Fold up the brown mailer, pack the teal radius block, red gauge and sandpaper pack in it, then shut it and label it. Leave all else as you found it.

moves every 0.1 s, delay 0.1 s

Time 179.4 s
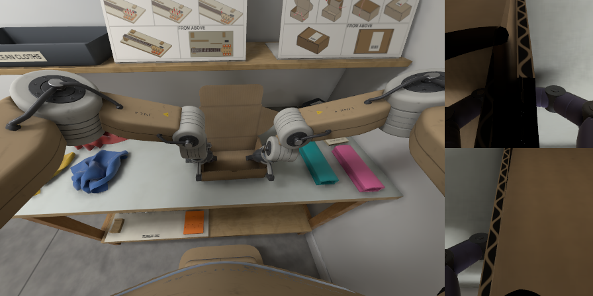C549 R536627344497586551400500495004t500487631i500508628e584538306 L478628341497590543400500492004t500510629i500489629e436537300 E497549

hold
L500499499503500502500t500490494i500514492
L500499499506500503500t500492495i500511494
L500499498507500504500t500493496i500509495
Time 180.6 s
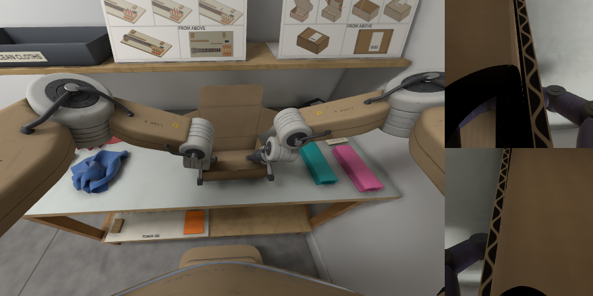C549 R536627344497586552400500495004t500487631i500508628e584538306 L478627342492582556400495493005t500511630i500489630e441538299 E497549

L500507497509500502500
Li500504498
hold
Lt500496497
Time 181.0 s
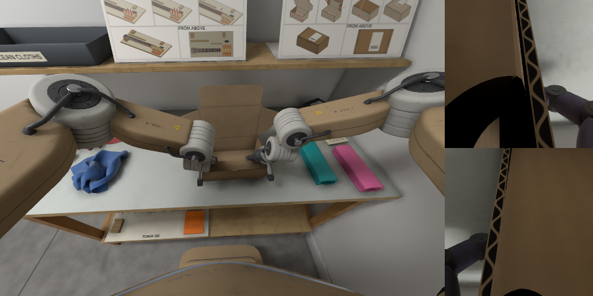C549 R536627344497586551400500495004t500487631i500508628e583538306 L478627342491581558400495493006t500511630i500489630e442538299 E497549

hold
L500508497507500501500
hold
Rt500510494i500486491
R500499500t500504498i500495497
R500499501502499500500t500499500i500501500
R500498502t500497500i500503500
R500498502502499500500t500495500i500505500
R500498502502499501500t500488499i500514501
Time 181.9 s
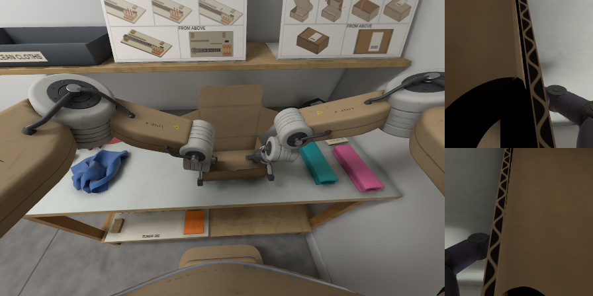C549 R536627345497585552400500494008t500485631i500509629e584538306 L478627342492581558400495493006t500512630i500490630e442538299 E497549

R500498502502499501500t500492499i500516501
R500497502t500496499i500515501
R500498501501499500500i500510501
R500498500t500501500i500505501
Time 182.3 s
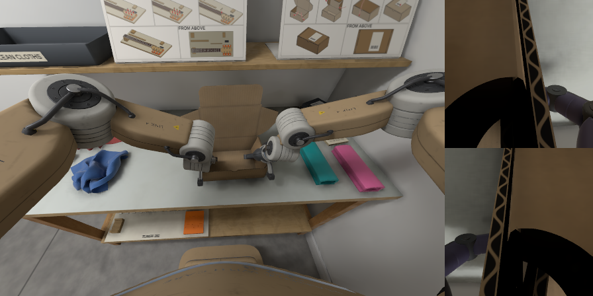C549 R536626346496584554400499493033t500475630i500525630e585538306 L478627342492581558400495493006t500512630i500490630e442538299 E497549

Ri500501501
Ri500498501
Ri500497501
Ri500495500
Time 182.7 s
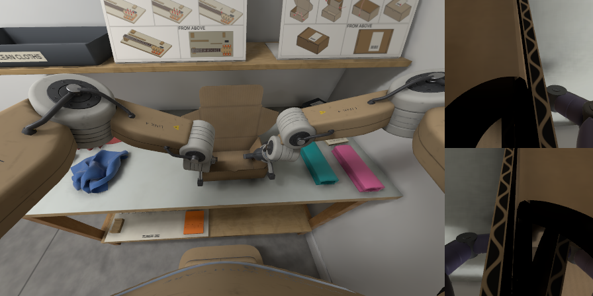C549 R536626346495584554400500492037t500476630i500530631e585538306 L478627342492581558400495493006t500512630i500490630e442538299 E497549

Ri500495500
Ri500495500
Ri500495499
hold
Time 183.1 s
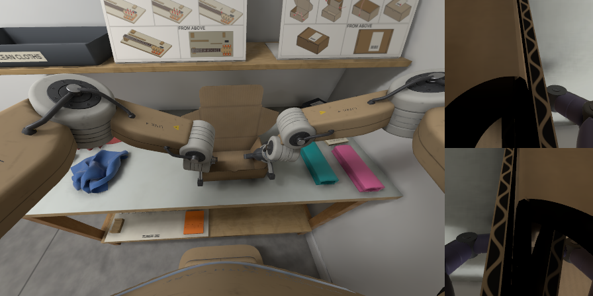C549 R536626346495584554400500492033t500476630i500526632e585538306 L478627342492581558400495493006t500512630i500490630e442538299 E497549

Ri500496499
Ri500496499
hold
Ri500497499
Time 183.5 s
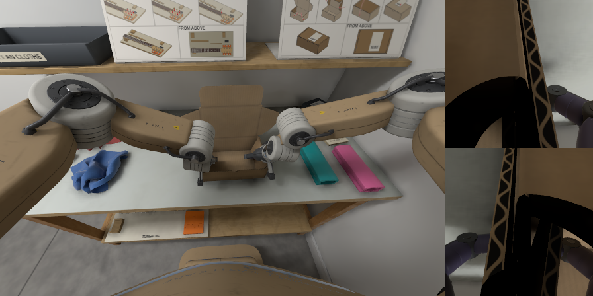C549 R536626346495584554400500492030t500477630i500523631e585538306 L478627342492581558400495493006t500512630i500490630e442538299 E497549

Rt500502500
R500500499499500500500t500505500i500499500
R500501498497501500500
R500501497495502500500t500504500
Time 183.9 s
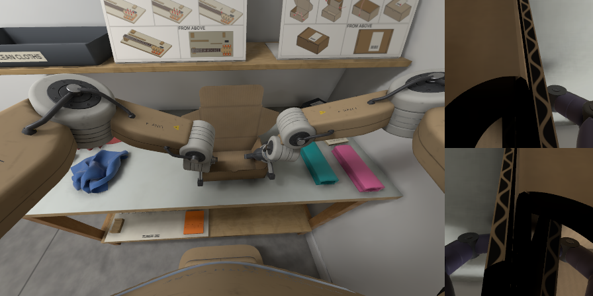C549 R536626346495584554400500492027t500479630i500522631e585538306 L478627342492581558400495493006t500512630i500490630e442538299 E497549

R499502496494502499500t500503500i500500499
R499502496494501499500
R499502496495501500500t500503500
R500501497496501500500
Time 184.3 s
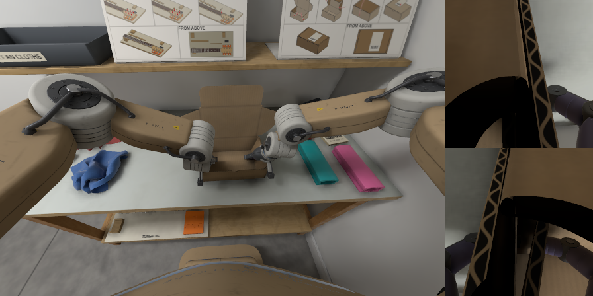C549 R536627345497588547400500495023t500483630i500523630e584538306 L478627342492581558400495493006t500512630i500490630e442538299 E497549

R500501499497501500500t500503499
R499501500497500500500t500501498i500494498
R499501499t500505495i500486494
R499501499499500500500t500510493i500480490
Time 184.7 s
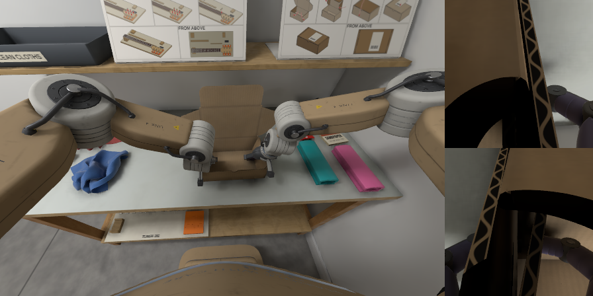C549 R536628344498591542400500496020t500485630i500522630e583538306 L478627342492581558400495493006t500512630i500490630e442538299 E497549

Ri500485492
Rt500512494i500490497
Rt500513493i500493499
R498499499t500513493i500492499
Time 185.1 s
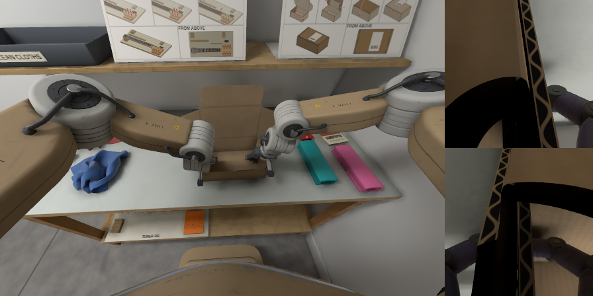C549 R537628344498591541400500496005t500488628i500510625e583538306 L478627342492581558400495493006t500512630i500490630e441538299 E497549

R498499499502500500500t500514492i500490497
R497499499i500489496
R497498499503500501500
hold
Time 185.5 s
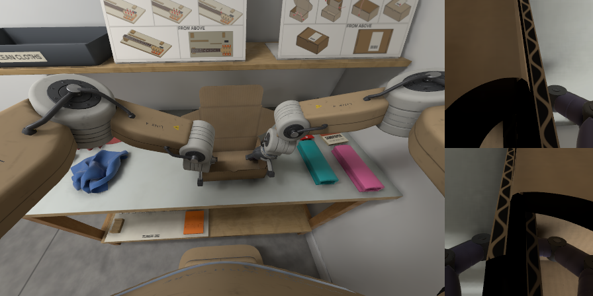C549 R537628344499591542400500496005t500489629i500511627e583538306 L478627342492581558400495493006t500512630i500490630e441538299 E497549

hold
R497499499504500499500
R498499499506500498500t500510493i500492497
R498499499508500498500t500508495i500495499
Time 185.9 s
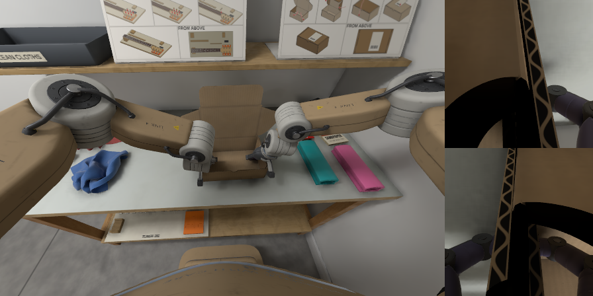C549 R537628344498589545400500496004t500490629i500511628e583538306 L478627342492581558400495493006t500512630i500490630e441538299 E497549

R498500499509500498500t500506495i500497499
R498501499509500498500t500505496i500498500 L499508498
R498503499509500499500i500499500
R498504498509500500500t500504497i500499500
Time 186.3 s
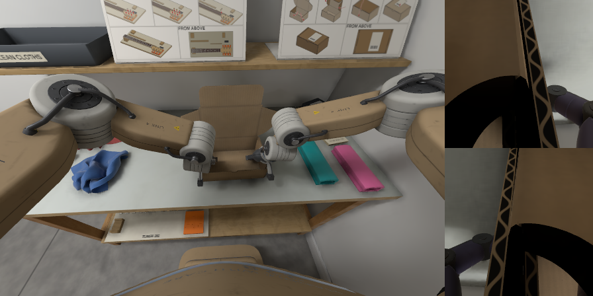C549 R537627345500585552400503495005t500490629i500511629e582538306 L478626342492580559400495493006t500512630i500490630e442538299 E497549

R498504497508500500500t500503498i500497498
R498505497508500499500i500498498
R498506497508500499500
R498507497508500500500t500503498
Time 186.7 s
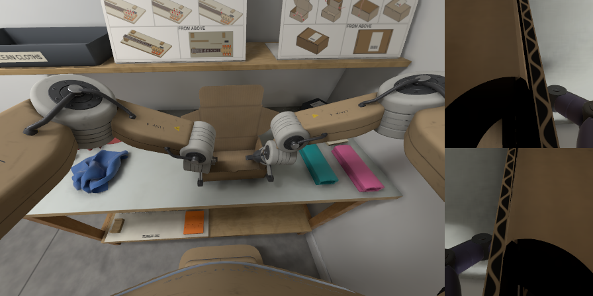C549 R537627345500582557400503496006t500489629i500511629e582539306 L478627342491580559400495493006t500511630i500490630e442538299 E497549

R498508497509500500500
R499508497i500499499
hold
hold
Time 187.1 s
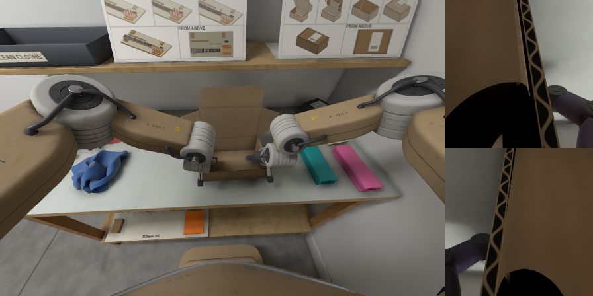C549 R537627345500581559400503496006t500488630i500511628e582540307 L478627342491580559400495492005t500511630i500490630e442538299 E497549

hold
hold
hold
R499507497
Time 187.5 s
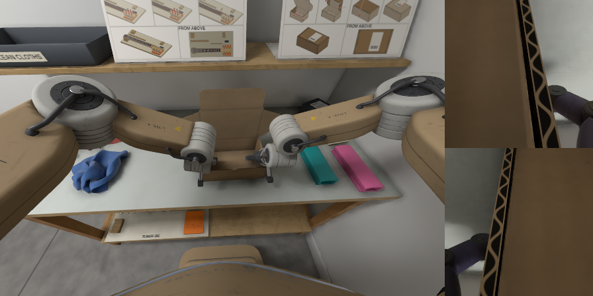C549 R537627345500581559400503496006t500488630i500511628e581540307 L478627342491580559400495492005t500511630i500489630e442538299 E497549

Rt500504498i500498499e494508501
R499506497506499500500t500508495i500492496
R499505497505499500500t500513492i500486491
R499504497504500500500
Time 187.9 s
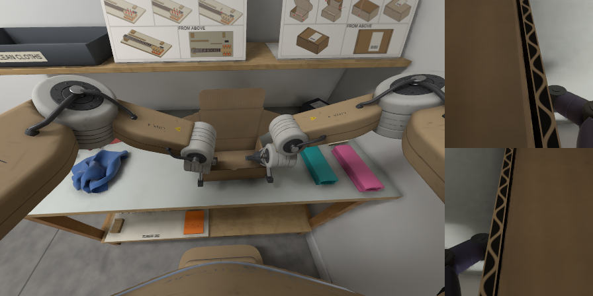C549 R537627345500581559400503496005t500489630i500510628e581539307 L478627342491580559400495492005t500511630i500489630e442538299 E497549

R499503497503500500500t500514492i500485491
R499502497
hold
Ri500484490
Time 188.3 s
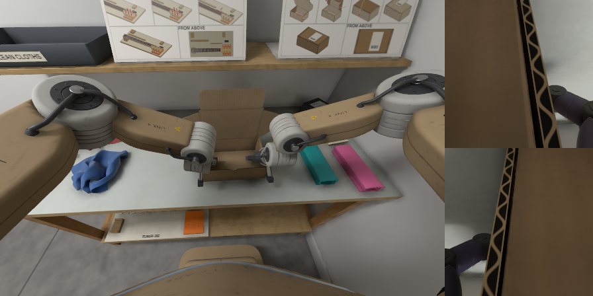C549 R537627345500582558400503496004t500490630i500511628e581539306 L478627342491580559400495492005t500511630i500489630e442538299 E497549

hold
R498504498504500500500
R498505498505500500500
R498506498506499500500
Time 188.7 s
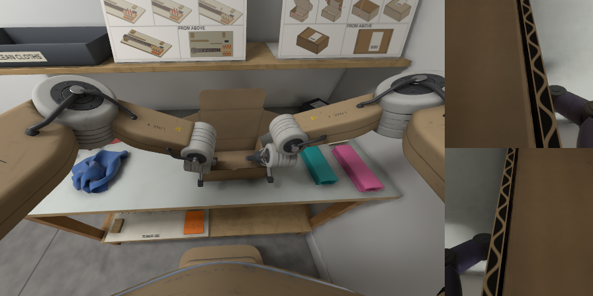C549 R537627345501581559400504496004t500490630i500511628e581539307 L478627342491580559400495492005t500511630i500489630e442538299 E497549

R499507498506499500500
hold
hold
hold
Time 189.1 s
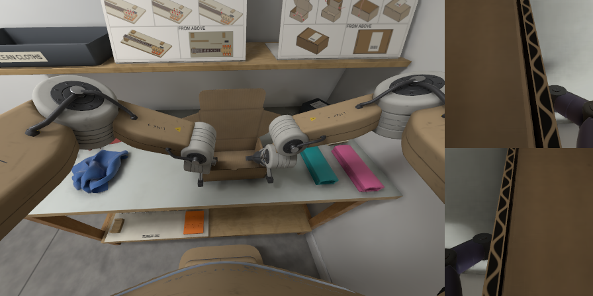C549 R537627345501581559400504496004t500490630i500511628e581539307 L478627342491580559400495492005t500511630i500489630e442538299 E497549

R499503498503500501500i500485491
R498499498499500502500t500510494i500489494
R498497498500500503500t500503498i500496498
R498497498501500502500t500499500i500501500
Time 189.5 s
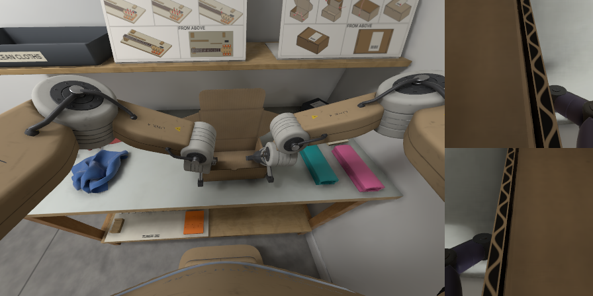C549 R537627345500583556400503496004t500490630i500511629e582539306 L478627342491580559400495492005t500511630i500489630e442538299 E497549

R498497499t500497500i500503500
R498497499501500501500t500495500i500505500
R498497499500500501500t500489500i500510501
R499497499499500500500t500489499i500507501
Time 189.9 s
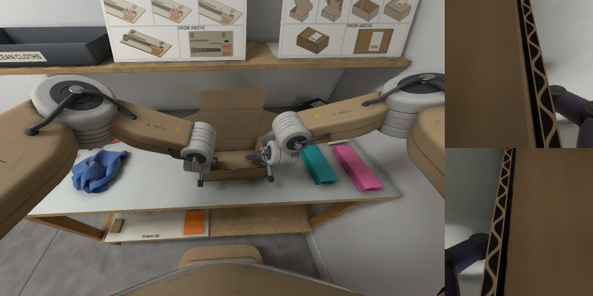C549 R537626345498583556400501496011t500486631i500513629e583538306 L478627342491580559400495492005t500511630i500489630e442538299 E497549

R499497499499500500500t500495499
R499497499i500502501
Rt500502500
R500498499499500500500
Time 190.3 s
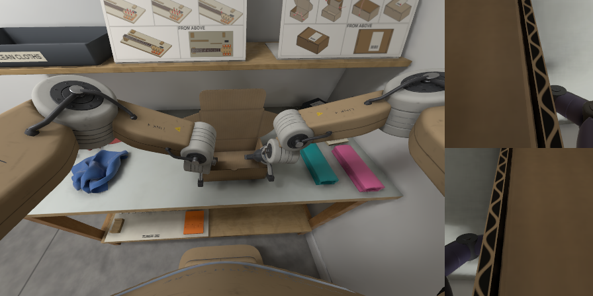C549 R536625344498583555400500496027t500477630i500520630e583538306 L478627342491580559400495492006t500511630i500489630e442538299 E497549

hold
hold
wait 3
R500500499
hold
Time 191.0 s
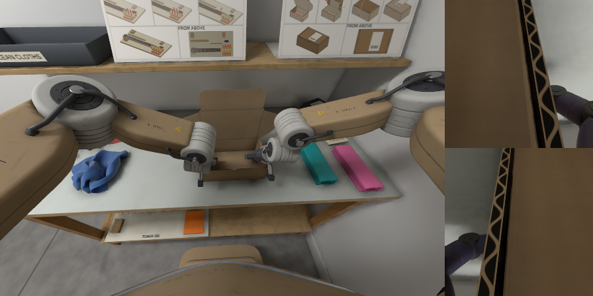C549 R537625344498584554400500496026t500478630i500521631e584538306 L478627342491580559400495492006t500511630i500489630e442538299 E497549

hold
hold
Rt500498500i500502500 L499503499500502497500t500493496i500509495
L499500500495503494500
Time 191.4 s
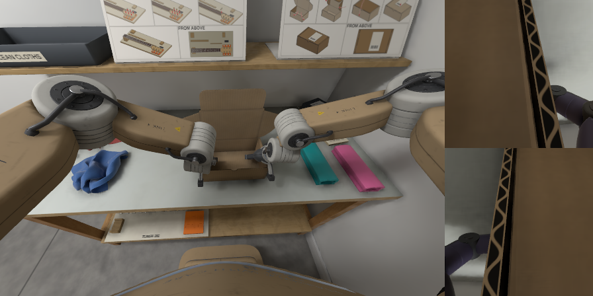C549 R537626344498584554400500496026t500478630i500521631e584538306 L478627342492581558400495493005t500511630i500489630e442538299 E497549

L498498501497503496500t500498499i500503499
Lt500502500i500499500
Lt500504500i500497500
Lt500506501i500495500
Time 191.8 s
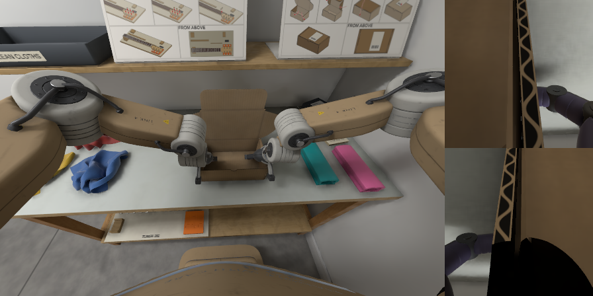C549 R537626344498584554400500496030t500476630i500523631e584538305 L479627342498584554400500496008t500512630i500488630e437537300 E497549

Lt500512501i500488500
Lt500509501i500491500
Li500494500
hold
